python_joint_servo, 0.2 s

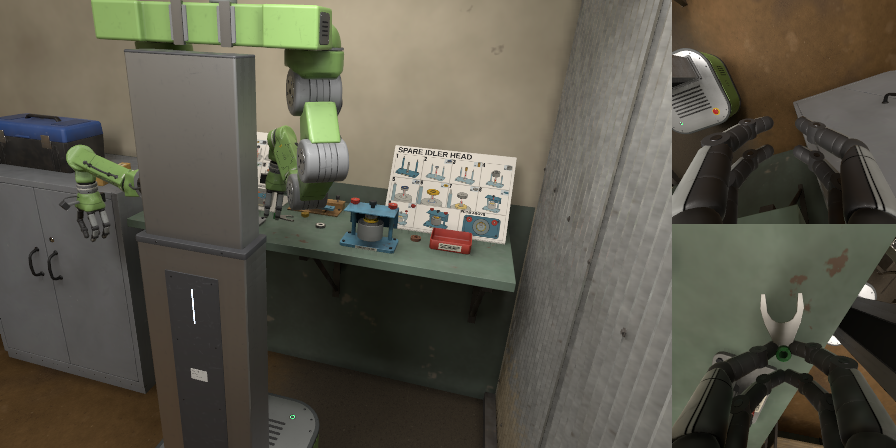R joints -35 -31 67 75 135 139 -39, 346 30 68, -5 13 -99, -92 -39 0, 8, tips 18 -12 146, 18 12 146, -18 5 145, -18 -5 145. L joints 80 -16 49 69 136 125 -54, 146 572 -12, 0 0 -100, 34 94 0, 24, tips 19 20 146, 18 -20 147, -18 -20 147, -18 19 147. Torso joints 737. Base. Camera -989 -559 626, 89 25 -37, 28 -96 4
right.servo_j([-0.609, -0.541, 1.166, 1.303, 2.353, 2.432, -0.673])
right.gripper.move(0.008)
right.move_thumb(0.018, -0.012, 0.146)
right.move_index(0.018, 0.012, 0.146)
right.move_middle(-0.018, 0.005, 0.145)
right.move_ring(-0.018, -0.005, 0.145)
left.servo_j([1.400, -0.288, 0.848, 1.198, 2.373, 2.190, -0.951])
left.gripper.move(0.024)
left.move_thumb(0.019, 0.020, 0.146)
left.move_index(0.018, -0.020, 0.147)
left.move_middle(-0.018, -0.020, 0.147)
left.move_ring(-0.018, 0.019, 0.147)
torso.move(0.737)
base.move(0.000, 0.000, 0.000)

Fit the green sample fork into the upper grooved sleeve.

right.servo_j([-0.757, -0.483, 1.212, 1.222, 2.293, 2.485, -0.717])
right.gripper.move(0.000)
right.move_thumb(0.018, 0.011, 0.134)
right.move_index(0.018, -0.021, 0.126)
right.move_middle(-0.018, -0.026, 0.124)
right.move_ring(-0.018, 0.026, 0.124)
left.servo_j([1.400, -0.287, 0.847, 1.197, 2.374, 2.190, -0.951])
left.gripper.move(0.023)
left.move_thumb(0.018, 0.020, 0.147)
left.move_index(0.018, -0.020, 0.146)
left.move_ring(-0.018, 0.020, 0.147)
